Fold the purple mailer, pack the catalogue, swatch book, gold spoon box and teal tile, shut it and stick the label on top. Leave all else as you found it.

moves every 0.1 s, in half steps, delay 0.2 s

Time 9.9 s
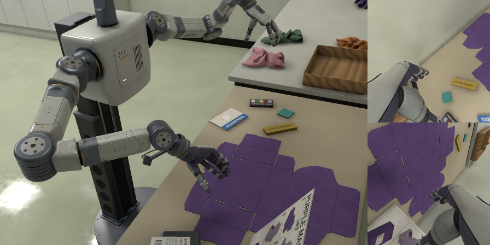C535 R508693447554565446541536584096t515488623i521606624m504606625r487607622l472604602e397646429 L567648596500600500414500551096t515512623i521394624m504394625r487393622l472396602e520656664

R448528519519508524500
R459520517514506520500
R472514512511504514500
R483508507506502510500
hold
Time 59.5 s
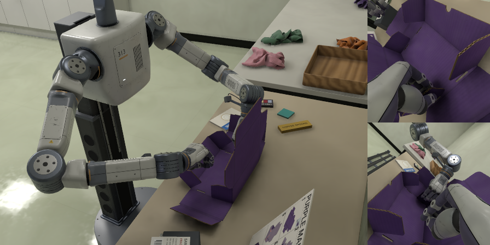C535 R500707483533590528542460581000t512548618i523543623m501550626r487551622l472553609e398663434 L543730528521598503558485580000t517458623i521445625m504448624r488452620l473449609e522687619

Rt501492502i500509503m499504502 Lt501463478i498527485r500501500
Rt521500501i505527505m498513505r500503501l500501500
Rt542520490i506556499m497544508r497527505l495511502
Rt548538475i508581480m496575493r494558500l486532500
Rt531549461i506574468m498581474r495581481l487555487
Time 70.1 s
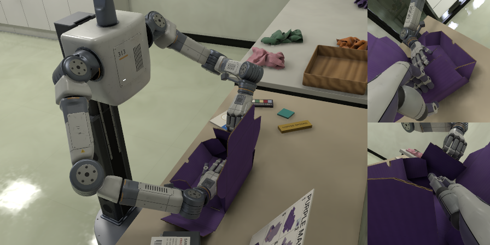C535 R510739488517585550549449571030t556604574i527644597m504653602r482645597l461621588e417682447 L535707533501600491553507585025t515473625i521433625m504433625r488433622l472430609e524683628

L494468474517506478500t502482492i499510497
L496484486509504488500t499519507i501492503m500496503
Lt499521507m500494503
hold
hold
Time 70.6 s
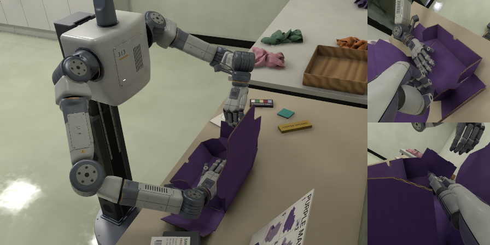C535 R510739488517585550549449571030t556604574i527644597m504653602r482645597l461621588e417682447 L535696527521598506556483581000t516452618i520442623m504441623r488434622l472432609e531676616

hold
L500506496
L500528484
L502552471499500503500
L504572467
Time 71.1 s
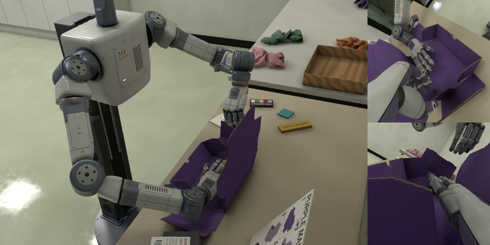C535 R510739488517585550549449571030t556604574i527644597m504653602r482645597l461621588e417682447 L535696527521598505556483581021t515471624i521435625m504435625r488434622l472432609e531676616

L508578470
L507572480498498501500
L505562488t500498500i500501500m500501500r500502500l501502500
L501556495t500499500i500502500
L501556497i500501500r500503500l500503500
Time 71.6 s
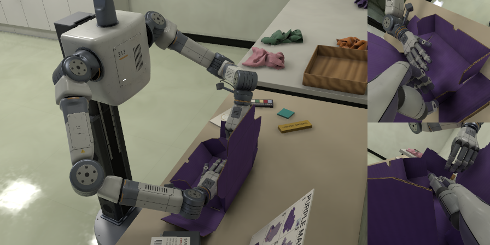C535 R510739488517585550549449571030t556604574i527644597m504653602r482645597l461621588e417682447 L536713520519598505556485582021t515471624i521435625m504435625r488434622l472432609e527682612

L500558500t501493498i499504499m500502499l500502500
L500554500t500499500i500501500m500501500
L500532500t501492498i500505499m500502499
L500512500t501487496i500507498m500504499
Lt500502500i500499500m500499500
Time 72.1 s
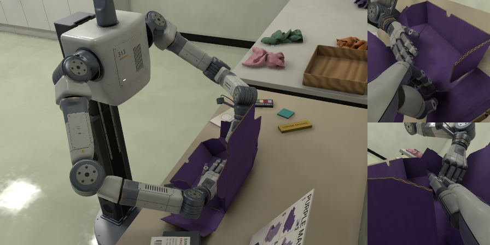C535 R510739488517585550549449571030t556604574i527644597m504653602r482645597l461621588e417682447 L536727519519598505555485582014t516466623i521438625m504437625r488437622l472435609e523687613

Lt499502502i500502501m500504501r500505500l500505500
Lt499509503i500496501
Lr500505500l500505500
Lt500503500m500506500r500505500l500505500
Lm500506500r500505500l500505500
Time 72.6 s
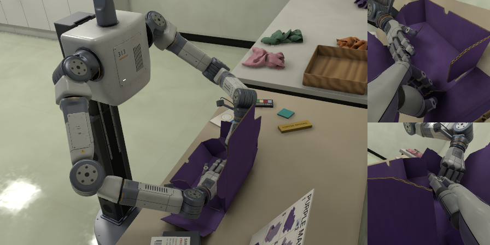C535 R510739488517585550549449571030t556604574i527644597m504653602r482645597l461621588e417682447 L536729519519598505555485582010t515465624i521441625m504441626r488441622l472439609e523687613

Lm500506500r500505500l500505500
Lt501492498i500503499m500502499r500502500l500501500
Lt503475491i499512496m500505496
Lt505462481i499519492m501509494l500499500
Lt505465480i499519492m501511493
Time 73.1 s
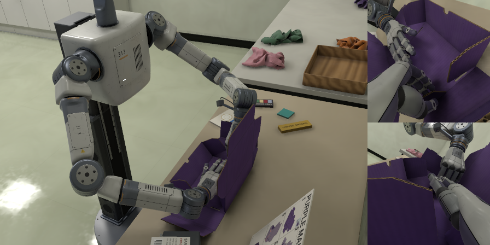C535 R510739488517585550549449571030t556604574i527644597m504653602r482645597l461621588e417682447 L536729519519598505555485582009t515467624i521439625m504447626r488447622l472445609e523687613

Lt504469482m501514493r501508496l500501500
L497504499m500515492
R498502501 L495508499t504469482i500518492m500516492l500502500
R496484498 Lt504468481r501505498
R494462494501500502500 L499506503t503467481
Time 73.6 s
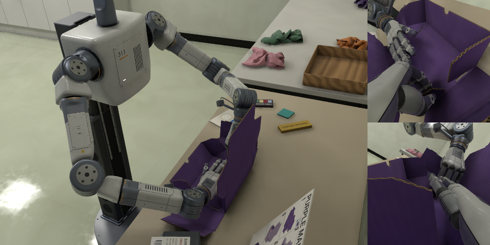C535 R510739488517585550549449571030t556604574i527644597m504653602r482645597l461621588e417682447 L535729519519598504556485582000t517458622i520445623m506446625r488449621l472445609e523687613

R491452493492500491500 L505504513
R487456498483498480500 L511504526
R487458501477498474500 L519504540
R489460502477498474500e462472479 L522504549
R493474500485498483500 L521504548t502468481i501519491r500501500
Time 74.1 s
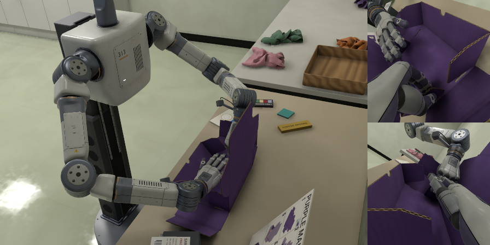C535 R508731487522587545546450574030t556604574i527644597m504653602r482645597l461621588e412679443 L536730521519598504556486582000t517457622i519445623m505448625r488451620l472447609e523687615

R497490499 L518504538
L511504522t502469482r500501500
L506504510
hold
hold
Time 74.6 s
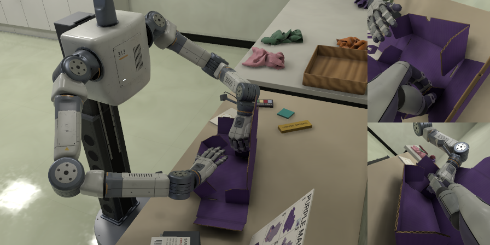C535 R507725487533588535539453580030t556604574i527644597m504653602r482645597l461621588e406675440 L540729530519598504555486582000t518457622i520444624m505448625r489453620l472447609e523686623

L502504503502508499500
L505504504502516499500
L507504503502520499500t500469482m500513493
L508504502500520500500
L505504501500520500500m501511494r499499500
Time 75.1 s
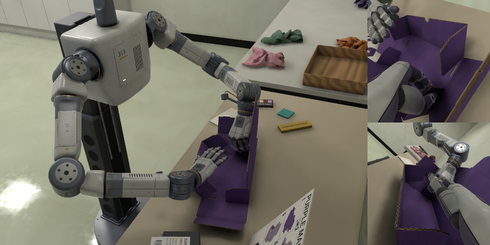C535 R507725487532588536539453579030t556604574i527644597m504653602r482645597l461621588e407675440 L540729531520598503560485579000t518457622i520444624m505449625r489453620l472447609e523685623

L507506503502522499500t499469482i500521490m503508495
L507506503502522499500
L507506503503520501500t497469482m499510494
hold
Li501522489
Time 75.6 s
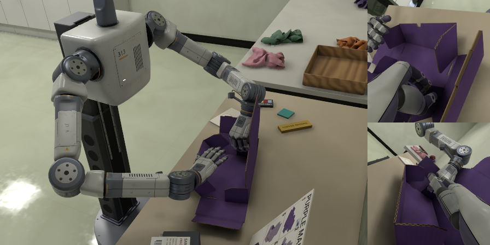C535 R507725487532588536539453579030t556604574i527644597m504653602r482645597l461621588e407675440 L542729531520598499573485567000t519457622i519443624m505450624r488453620l472447609e525684621

L502506503500502500500
L502506503
Lt494469482i498520490m497511494
hold
hold
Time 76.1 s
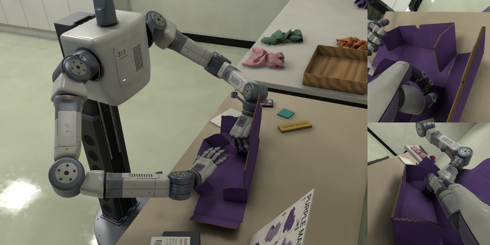C535 R507725487532588536539453579030t556604574i527644597m504653602r482645597l461621588e407675440 L542729531520598498576486563000t521458622i522444624m508450624r488453620l472447609e525683620

R496510498496488493500 Li500521489
R493518497493478483500
R500524496490474480500
R509528495493474483500
R514528496503482498500
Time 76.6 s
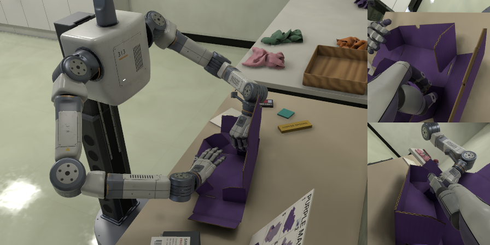C535 R506727486535587536530454583030t556604574i527644597m504653602r482645597l461621588e407676441 L542729531520598498577486563000t520457622i519444624m507450624r488453620l472447609e525684620

R514526501515492514500 Lt493469482i500521489m498510494
R520524498518498526500
R528524493512500532500
R535528489509500532500t501499501
R536532490509500532500 L501506502503500501500t492469482i498520490
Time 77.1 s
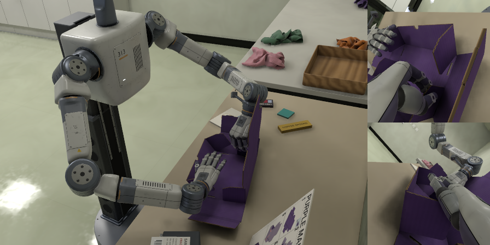C535 R509732486527585545520449584030t556604574i527644597m504653602r482645597l461621588e417681445 L542729531520598498577486563000t520458622i521444624m507450624r488453620l472447609e525683620

R530530492509500527500
R522526494507500519500
R513520495503502510500 L501506502
R506514499 L501506502502500499500i497519491
R491510505500506500500e480502491 L501506502502492499500
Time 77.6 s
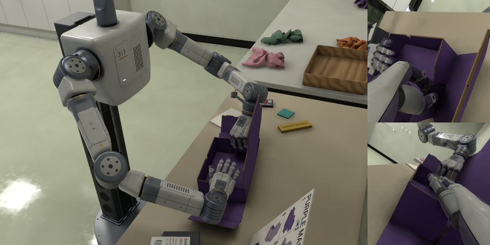C535 R516737484505585552532449580030t556604575i527644597m504653602r482645597l461621588e436680452 L542729531520598498576486563000t520458622i523444624m508450624r488453620l472447609e525683620

R479510512500514500500e449506477 L501506502503482501500
R463510520500522500500 L500506500503478501500t491469482i499521489
R454512528500526500500t501500499 L500506500502476499500
R455514529502524499500 L503506501502474499500
R460518526502520499500t501499499 L503506501503476501500i499519490
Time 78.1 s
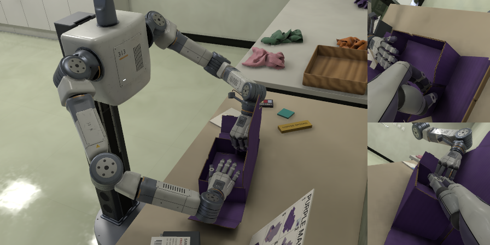C535 R514738486508585552540450576030t556604575i527644597m504653602r482645597l461621588e429681449 L542729531520598500569486571000t519458622i520444624m507450624r488453620l472447609e525684621

R474522515t501499500 L503506501503484501500
R487524505502506496500
Rt499500501
hold
hold
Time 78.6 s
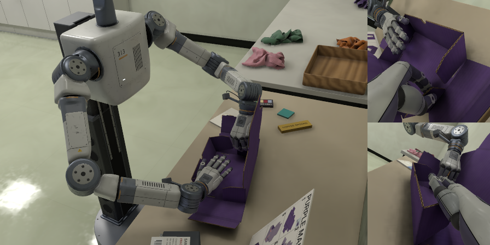C535 R507736491515586549551451571030t556604574i527644597m504653602r482645597l461621588e415681445 L542729531520598504557485581000t517458623i520445623m508448625r488453620l472447609e523685623

R496500498t500500501
R495478496502498496500
R500470493497492488500
R501474490489486478500t501500500e499486491
R502480487486480476500t500500499
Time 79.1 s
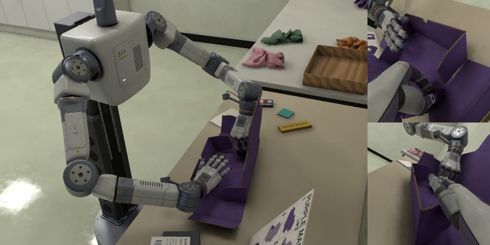C535 R506735490515586549550451571030t556604575i527644597m504653602r482645597l461621588e413681444 L542729531520598504557485581000t517458623i519445623m507448625r488453620l472447609e523685623

R501480486485480474500
R502480485485480474500t498501500
R502482485484482477500t494502500
R502488492489488486500t495502500
R502496499t501500500
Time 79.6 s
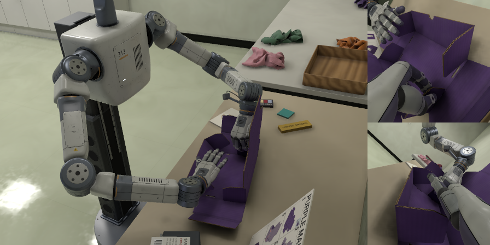C535 R507728487527587541527452583030t557603574i527644597m504653602r482645597l461621588e413678443 L542729531520598504557485581000t517458623i519445623m507448625r488453620l472447609e523685623

Lm498513493
hold
Rl500499501 Lt495469482m499512494
R498502501501500497500l499502497 Li501521490m503506497r501501500
R492506502499500494500
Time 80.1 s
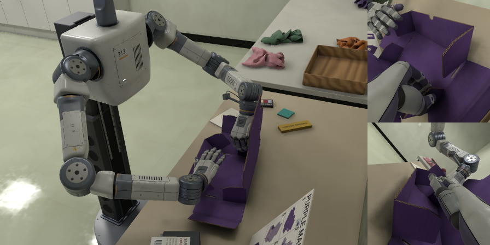C535 R508727486530587539520454587030t555604574i527644597m504653602r482645597l461621588e413677442 L542729531520598504557485581000t515458622i518445623m501449624r488452620l472447609e523685623

R492512502497500490500
R502518499496500489500 Li500519490m501509495r500502499
R510524497501500495500
R509526499511500507500
R512524500517498520500 Li501521489m502508496r500501499
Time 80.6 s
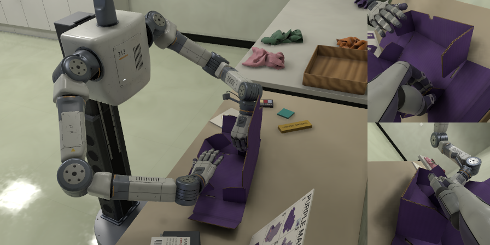C535 R507729486536586537517455588030t556604574i527644597m504653602r482645597l460621588e411678443 L542729531520598504557485581000t515458622i520445624m503448625r488452620l472447609e523685623

R521522497515498529500e558502515
R530526492512500532500e570498516
R537530487512500532500 Li499519491m501509496r501502499
R535532489510500529500
R528528493507500524500
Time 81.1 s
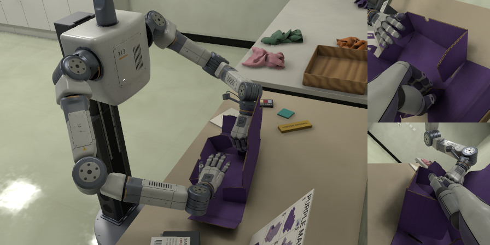C535 R511733485521586547525449582029t555604574i527644597m504653602r482645597l460621588e422680446 L542729531520598504557485581000t516458622i521445624m504449624r488452620l472447609e523685623

R518522494505500516500t501499501
R510516497
R505512497501500502500
hold
hold
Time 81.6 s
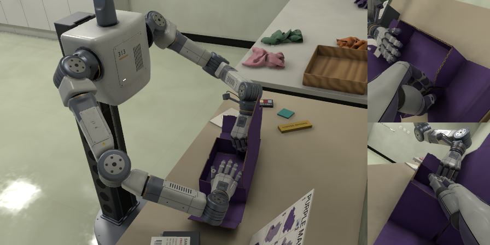C535 R517738484505585552534449579030t556604575i527644597m504653602r482645597l460621588e437680453 L542729531520598504557485581000t516458622i521444624m503449625r489452620l472447609e523685623

R499512498
R499516498 Lt498476488i499514493m501506497
R498520501 Lt498492497i500505498m501502499r500501500
R498522501 L500498500t500501500i500499500m500499500r500499500l500499500
R497522499 L500460500t499503500i500497500m500497500r500496500l500496500
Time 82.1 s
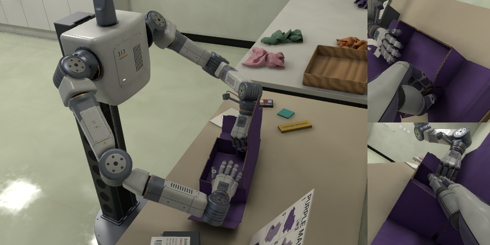C535 R517738483505585552534450580030t556604575i527644597m504653602r482645597l460621588e438680454 L542729531520598504557485581000t516458622i521444624m503449625r489452620l472447609e523685623

L503416501499500503500t500500499i500499500m500499500r500499500l500498500
L502404508489494509500t500501500i500498500m500498500r500497500l500497500
Rt500500499 L500416523480488517500t500509501i500490501m499487500r500491500l499488500
L502434550476486521500t499519501i500482501m500480500r500478501l500480500
R494522501t501500500 L505442571477486523500t499518501i500487501l500483500
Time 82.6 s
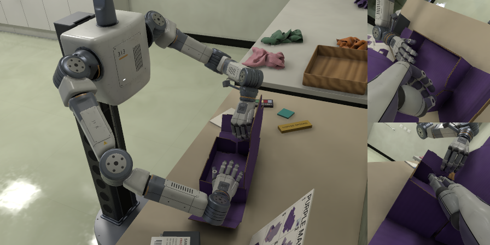C535 R518739483505586551534450580030t555604575i527644597m504653602r482645597l460621588e438680454 L542714533516599500555491583002t516461622i521441624m503446625r489449620l472443609e526681625

Rt501499500 L508458588477486523500m501490500r499486501l501489500
L510474596476486521500i500499500r499493501
Rt501499501 L515490600476484521500m501499500
Rt500500501 L519502598475484524500
Rt502499501 L521512586475486524500
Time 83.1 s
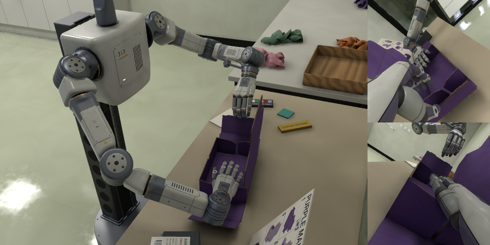C535 R518739483505586551534450580029t553605574i527644597m504653602r482645597l460621588e439680454 L542701553498597478543521588039t515480624i522427625m503426625r488427621l472423610e519678649

Rt502499501 L517518564477488520500
Rt503498500 L512514532487492513500
Rt504498500 L506508510
hold
Rt501500500
